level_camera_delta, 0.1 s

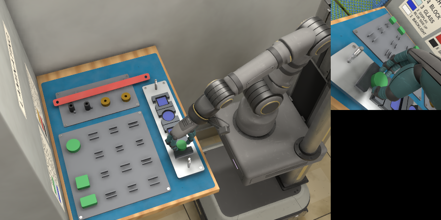R 45 1118 622, 0 100 0, -94 0 -33, 27, tips 13 19 104, 21 59 105, 5 59 106. Base. Camera 1980, 0 83 55, 100 0 0

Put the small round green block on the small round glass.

R500500500500500500504t500498500i500503500m500503500 B500500500
